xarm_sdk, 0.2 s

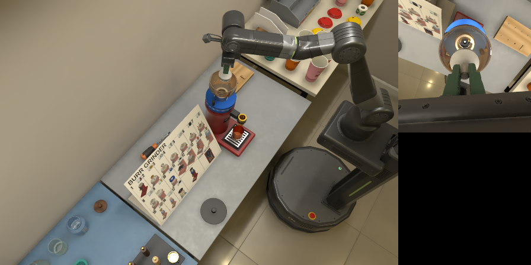R 621 303 471, 0 0 -100, 51 -86 0, 13. Base. Camera 235 1036 1450, 27 -39 -88, -79 -61 3
arm.set_servo_cartesian([621.2, 303.2, 471.1, -179.8, 0.1, 30.5])
arm.set_gripper_position(98)
base.move(0.0, 0.0, 0.0)

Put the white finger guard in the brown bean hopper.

arm.set_servo_cartesian([623.5, 302.7, 431.5, -180.0, -0.2, 30.6])
arm.set_gripper_position(0)
